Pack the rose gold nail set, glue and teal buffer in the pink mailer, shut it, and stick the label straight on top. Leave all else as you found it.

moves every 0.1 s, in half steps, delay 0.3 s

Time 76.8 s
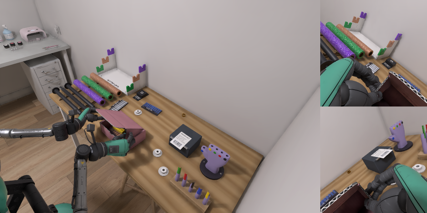C541 R475661388524546586597493477001t518537624i525555626m507552624r489543556l478542551e456645270 L439663418583546532533508406000t517461625i524445626m509447626r490457556l478459551e323650373

Rt499498500i501501500m501502500 Lt499502500m502498501
Rt499498500i501501500m501502500 Lt499502500i500499500m502497500
R499502503498498501500t499497500i500501499m500502500 Lt499502500i500499500m501497500
Rt499495500i500505499m500507500r500499501l500499501 Lt499505500i499496499m500493499r500501501l500501501
Rt498495500i499508499m499509501l500500503 Lt499507499i500493498m499490499r500501502l500501504
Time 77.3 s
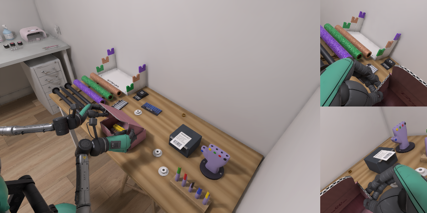C541 R475659388522547585597494479005t518535625i526558627m508553625r489543556l478542551e457645270 L440660418582548531532507406005t517463625i525442626m509445627r490457556l478459551e325650374

Rt498497500i498507499r500498506l500499503 Li499493498m498493499r500502506l500501503
Ri498503499r500499504l501498506 Lt499503500i499496500m498497500r500501504l501501506
Ri498499500r500499507 Lt499501500i499500501
Rt499500500i499498500r500499505l500500503 Li500503501m499501500r500502503l501501504
R497500497l501500502 L495500497r500502503
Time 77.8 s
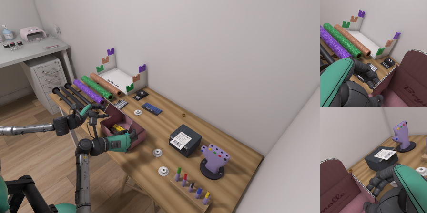C541 R475659389521548585598494479020t516530625i524566625m507563626r490541560l478540555e457645271 L440661418582548530531506405021t516470624i524433625m508435625r490459561l478460555e325650374

R485496480i500498500r500500502 L480496484i500503500r500501503e477496501
R474492460 L459490472t500497500i500501500m500503500r500499503e457492498
R481482439l500500501 L435478482500502500500t500495500m500505500e434484503
R499472427499500498500t500498500i500501500m500503500 L422468505498504501500m500505500e419470517
R509462432495494491500i500502500 L437462540496514508500t500495500m500506500e423450547
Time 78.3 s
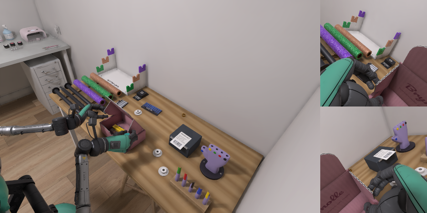C541 R472658385521548585598494479019t515530625i524564626m507563626r490540566l479539559e457644267 L436660415582548530531506405018t515470624i524436626m507437625r490461565l479461559e320649374

R509454446490486482500 L465460566492526513500t500496500m500505500e440432573
R501450470486482477500 L493460585491532516500t500496500m500506500e464424586
R489450491483482474500 L510464587489534516500t500496500m500506500
R478450510483480474500 L527472586489534518500t500496500
R473452522483480474500 L539482580489534518500t500495500
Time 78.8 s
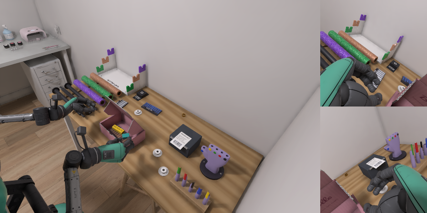C541 R472650370520551584598485486023t515528625i524565625m507566626r490541566l478539560e464636252 L423652423582555518518504402008t515463624i524435626m507445626r490460566l479461559e304636387

R472456530485480473500 L558496565489534516500t500496499i500504499m499502499
R470460537485480473500 L573510547489534516500t500490496i499508498m499505497r500500498l500500498
R471464539485480475500e513496546 L584524524491534516500t501484493i498511497m499509495r500500497l501500497
R471466539483480476500 L590534505491534518500t501485493r500500497
R473466539483480474500 L591544488489534518500t500496498i500501500m500504498r500500497l501499497
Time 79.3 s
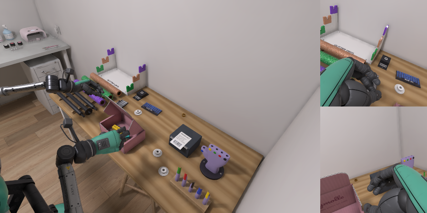C541 R465637375519560578591459509023t515528625i524565625m507566626r490541566l478539560e468634259 L435649442572568484485493401000t516457624i524439625m506449625r490460566l479461559e314625403

R472470541485480473500 L591550476489534518500t499502500i501497501m500501499r500500497
R474472541485480475500 L590554468491534518500t499501501r500500497l500500498
R474474541483482476500 L592554465491534518500t499500500m499501500r500499498l500499498
R474474541483482476500 L591554463489532518500l500499499
R474476541485480475500e512482549 L585552463491530516500m500502499
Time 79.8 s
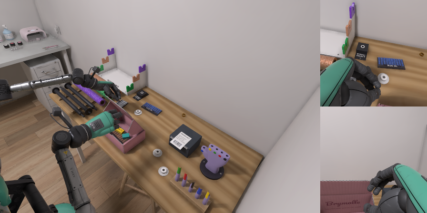C541 R458630385520566572578444529023t515528625i524565625m507566626r490541566l478539560e471633271 L455658440554574460460481410000t517456623i523442624m507450625r490460561l479460555e341623407

R476478542485480475500e513478546 L554536471495520510500m500502499r500499500l500500501
R475480540485482475500e511478545 L522516484
R483486525490488484500e506486530 L501502496501502502500r500500501
R491494510 L497500499
hold
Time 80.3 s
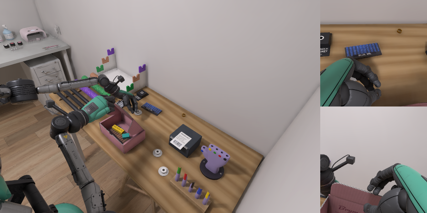C541 R452623396525572565555435552023t515528625i524565625m507566626r490541566l478539560e473629284 L473670432534576444443469424000t517457623i524441625m506450625r490459560l478459554e366618401

R501498497500500500500
hold
hold
R508506523495500504500 L497516492
R517512545492500507500 L498530488
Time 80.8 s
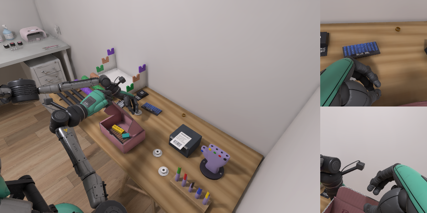C541 R451623397525573564552434554023t515528625i524565625m507566626r490541566l478539560e474628286 L473670432534576444443469424000t517457623i524441625m506450625r490459561l478459555e367618401

R516518547494500506500 L496532487
R512524536 L494520489
R509530527 L490510489
R507528521 L490504489
R504518511
